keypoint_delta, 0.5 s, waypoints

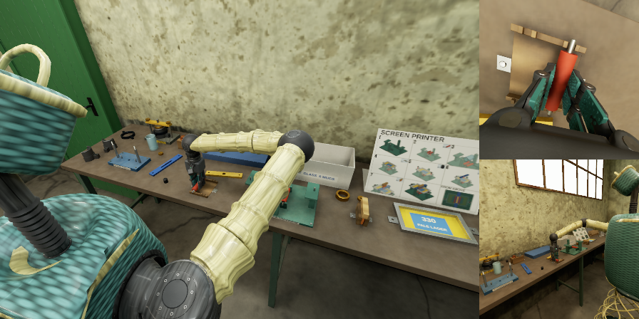R -238 735 854, -1 100 -1, -93 0 37, 23. Base. Camera 762, -2 57 82, 100 4 0

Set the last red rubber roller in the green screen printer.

R500468500491499504509500497
